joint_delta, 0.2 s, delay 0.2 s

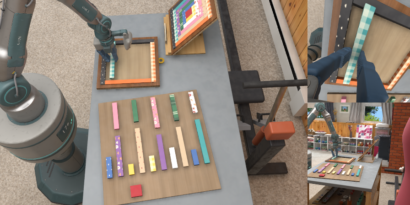R joints -53 30 126 -8 19 138, 312 355 43, 9 4 -100, 97 22 10, 20. Torso joints 220. Base. Camera 693 -458 1163, -12 47 -88, 98 18 -4

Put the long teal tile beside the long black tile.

R498511505482482520492 B500500500
